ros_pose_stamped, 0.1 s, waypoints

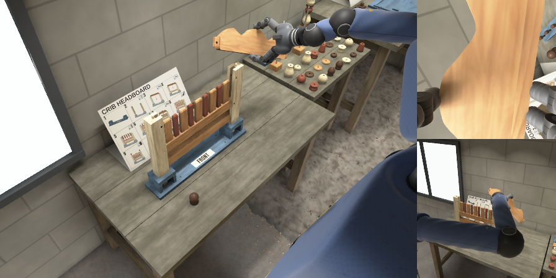R 858 -407 1161, 86 17 -48, -51 39 -77, 92, tips 0 -60 177, 15 55 178, -15 55 178. Base. Camera -4 428 1889, 55 -39 -74, -57 -82 1
pose: {position: {x: 0.8583, y: -0.4068, z: 1.1613}, orientation: {x: -0.507, y: 0.697, z: -0.215, w: 0.460}}
gripper: {position: 0.0920}
thumb: {thumb_x: 0.0000, thumb_y: -0.0597, thumb_z: 0.1769}
index: {index_x: 0.0152, index_y: 0.0547, index_z: 0.1781}
middle: {middle_x: -0.0152, middle_y: 0.0547, middle_z: 0.1781}
base: {forward: 0.0000, left: 0.0000, turn_left: 0.000}

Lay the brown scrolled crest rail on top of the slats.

pose: {position: {x: 0.8592, y: -0.4078, z: 1.1605}, orientation: {x: -0.506, y: 0.699, z: -0.212, w: 0.459}}
gripper: {position: 0.0778}
thumb: {thumb_x: 0.0000, thumb_y: -0.0360, thumb_z: 0.1750}
index: {index_x: 0.0152, index_y: 0.0355, index_z: 0.1764}
middle: {middle_x: -0.0152, middle_y: 0.0344, middle_z: 0.1762}
base: {forward: -0.0001, left: 0.0001, turn_left: 0.000}
